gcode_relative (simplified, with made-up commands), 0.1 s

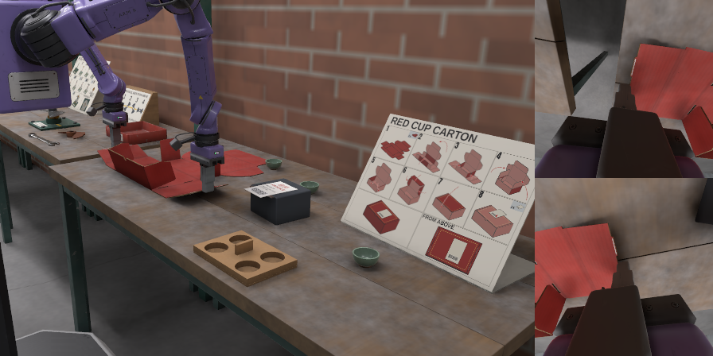R 431 -293 43, 0 -1 -100, -1 -100 1, 0. L 435 297 43, 0 1 -100, -1 -100 -1, 0. Base. Camera -324 -1426 509, 62 72 -31, 76 -65 2

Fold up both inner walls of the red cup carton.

T1 G91 G1 X0.2 Y6.6 Z7.0
T2 G91 G1 X-0.1 Y-6.2 Z7.2
